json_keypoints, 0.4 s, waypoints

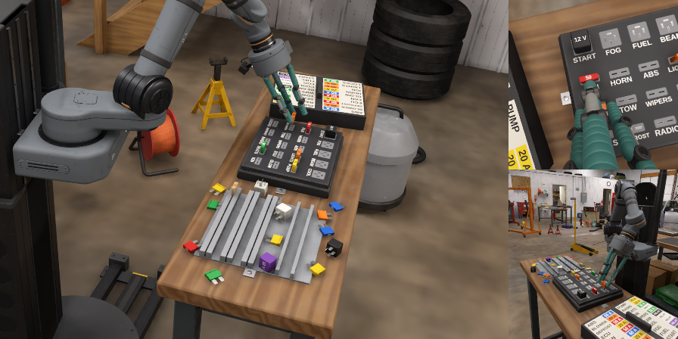R 568 296 82, 52 -8 -85, 28 -92 26, 34. Base. Camera 499 -1274 927, -1 83 -55, 99 8 11
{"arm": {"points": [506.3, 306.3, 184.1, 560.8, 321.5, 74.8, 576.1, 271.4, 88.9]}, "base": [0.0, 0.0, 0.000]}

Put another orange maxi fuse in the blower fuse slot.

{"arm": {"points": [506.7, 306.3, 174.2, 562.3, 317.5, 66.0, 575.1, 275.6, 77.8]}, "base": [0.0, 0.1, 0.000]}
